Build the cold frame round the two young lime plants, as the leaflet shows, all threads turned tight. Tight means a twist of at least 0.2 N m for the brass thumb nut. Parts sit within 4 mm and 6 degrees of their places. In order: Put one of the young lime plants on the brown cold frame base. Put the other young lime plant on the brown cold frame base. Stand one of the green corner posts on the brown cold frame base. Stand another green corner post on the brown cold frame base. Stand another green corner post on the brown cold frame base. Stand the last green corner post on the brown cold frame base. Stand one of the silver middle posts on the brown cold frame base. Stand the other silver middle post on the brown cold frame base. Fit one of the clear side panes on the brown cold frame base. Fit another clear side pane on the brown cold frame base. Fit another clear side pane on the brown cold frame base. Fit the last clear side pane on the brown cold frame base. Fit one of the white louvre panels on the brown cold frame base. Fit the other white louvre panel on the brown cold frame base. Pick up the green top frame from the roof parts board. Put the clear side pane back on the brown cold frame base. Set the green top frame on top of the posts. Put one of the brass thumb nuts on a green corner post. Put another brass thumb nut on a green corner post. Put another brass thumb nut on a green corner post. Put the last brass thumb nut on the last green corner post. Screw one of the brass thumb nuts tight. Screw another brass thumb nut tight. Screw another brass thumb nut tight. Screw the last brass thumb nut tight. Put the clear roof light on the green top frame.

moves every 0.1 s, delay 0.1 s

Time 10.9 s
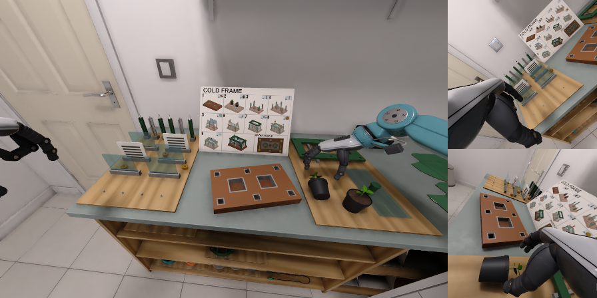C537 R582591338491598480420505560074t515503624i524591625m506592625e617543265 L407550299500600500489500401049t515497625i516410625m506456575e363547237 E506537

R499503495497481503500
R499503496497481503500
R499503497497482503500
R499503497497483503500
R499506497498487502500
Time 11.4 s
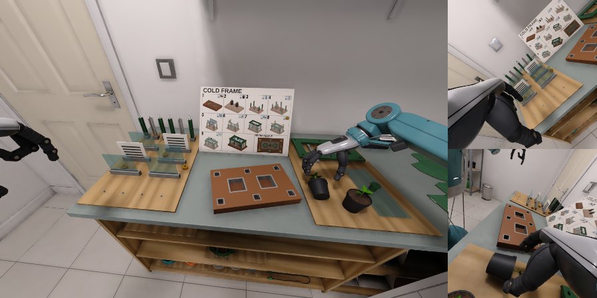C537 R581592335493596474404501529074t515503624i524591625m506592625e608546274 L407550299500600500489500401049t515497625i516410625m506456575e363547237 E506537

R499508498499493501500
hold
hold
R499500500
hold
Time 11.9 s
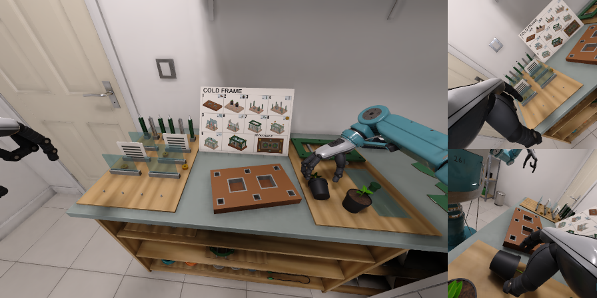C537 R581595334494596471401499517074t515503624i524591625m506592625e603547278 L407550299500600500489500401049t515497625i516410625m506456575e363547237 E506537

hold
R500508497
R499516495500499500500t500503500i500497500m500497500
R499519494t500505500i500495500m500495500
R498516494t500505500i500495500m500495500
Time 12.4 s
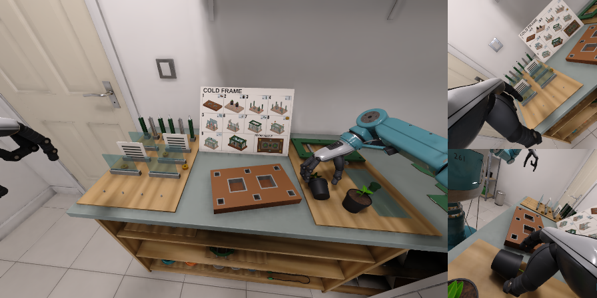C537 R581598333495596471401500517073t515503624i524590625m506591625e605549277 L407550299500600500489500401049t515497625i516410625m506456575e363547237 E506537

R498510496t500505500i500495500m500495500
Rt500504500i500495500m500495500
Rt500504500i500495500m500495500
Rt500504500i500495500m500495500
Rt500504500i500495500m500495500
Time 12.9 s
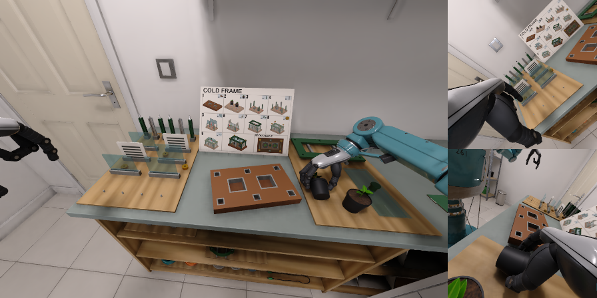C537 R580602332495596471401500516057t515510624i524582625m506583625e606551276 L407550299500600500489500401049t515497625i516410625m506456575e363547237 E506537

Rt500499500i500495500m500495500
Ri500495500m501500500
Ri500495500
Ri500495500
Rt500507500i500498500m500496499
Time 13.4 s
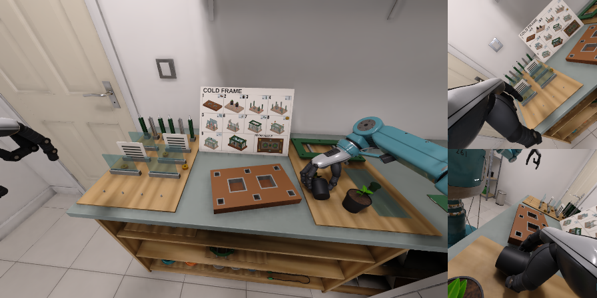C537 R580602332495596471401500516053t515509624i524575625m507580626e606551276 L407550299500600500489500401049t515497625i516410625m506456575e363547237 E506537

Rt500514499i499497499m499493499
Rt501519498i499494498m499492498
Rt501517498
R499496500t501517498i499491499m500491498
R497489500502500499500e506491496
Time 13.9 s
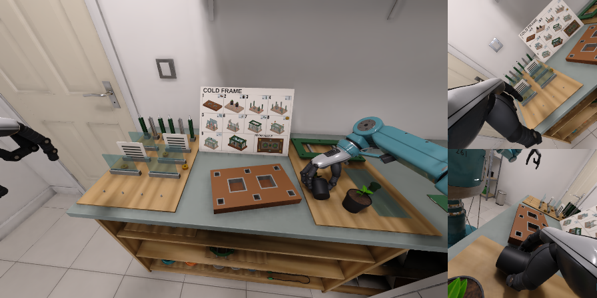C537 R580602332495596471401500516049t515512624i524575625m506578625e606551276 L407550299500600500489500401049t515497625i516410625m506456575e363547237 E506537

R490483500507500499500e514488490
R481480499513500498500e520488483
R475480498517500498500
R472481498518500498500
R472483498518500498500
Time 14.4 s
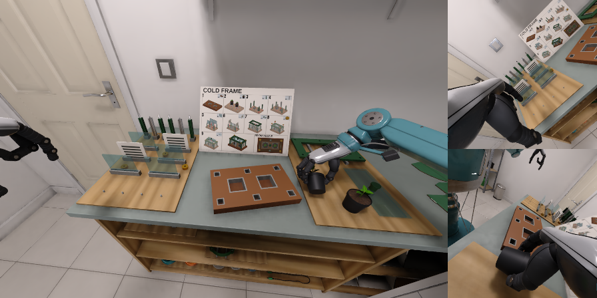C537 R573595332498599487401500516049t515512624i523574626m506578625e613546269 L407550299500600500489500401049t515497625i516410625m506456575e363547237 E506537

R471486499518500498500
R470489498518500498500
R468492499518500498500e505494494
R466495499518500498500
R465498498518500498500
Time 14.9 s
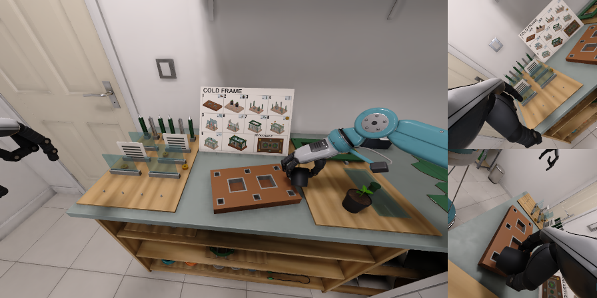C537 R557588333503598520401500516049t515512624i523574626m506578625e619543263 L407550299500600500489500401049t515497625i516410625m506456575e363547237 E506537

R465500498518500498500
R466501499519500498500
R466501499519500498500
R466501499518499497500
R466502499518499497500
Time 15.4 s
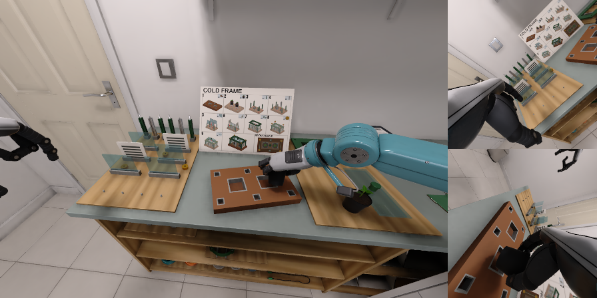C537 R539587334508586551401499517049t516512624i523574626m506578625e617543265 L407550299500600500489500401049t515497625i516410625m506456575e363547237 E506537

R465502499518500497500
R465503500519500498500
R466504501519500498500
R468508500519500498500e477528515
R470511500519500497500
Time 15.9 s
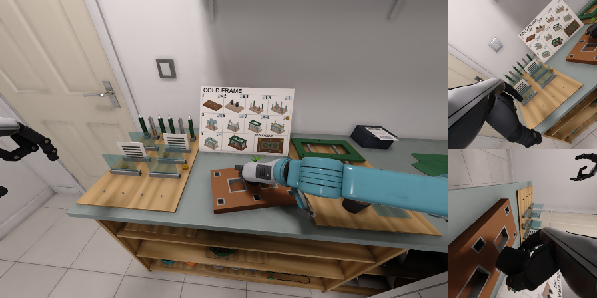C537 R521588335511564576401499516049t516512624i523574626m506578625e608553273 L407550299500600500489500401049t515497625i516410625m506456575e363547237 E506537

R475514500516500498500
R483515500512500498500
R490512499508500499500
Rt499517498
R499501500
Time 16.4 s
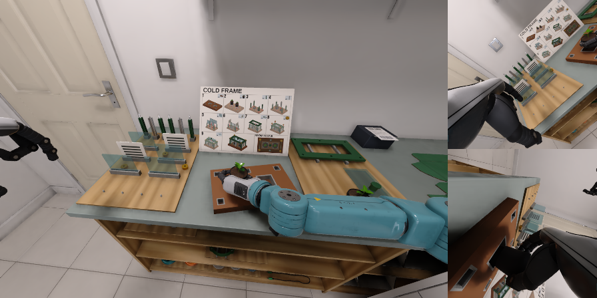C537 R510594335514543589401499516049t516512624i523574626m506578625e598567277 L407550299500600500489500401049t515497625i516410625m506456575e363547237 E506537

hold
hold
hold
hold
R500502501
R500505501501500499500
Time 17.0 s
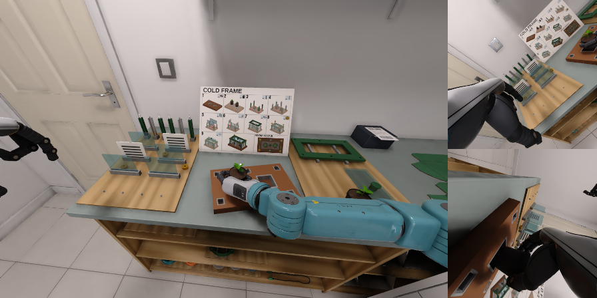C537 R510594335513543589401498516049t514512624i523574626m506578625e598567277 L407550299500600500489500401049t515497625i516410625m506456575e363547237 E506537

R500506500
R500506500
R500506500501500500500
R500506500
R500506500t501517498
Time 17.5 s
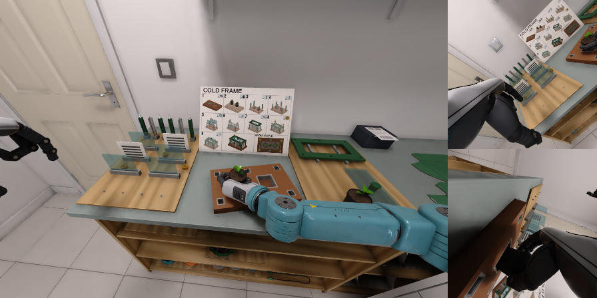C537 R510597335514541590401499516049t514512624i523574626m506578625e598569276 L407550299500600500489500401049t515497625i516410625m506456575e363547237 E506537

R500506500
R500506500
R500506500
R500505500
hold
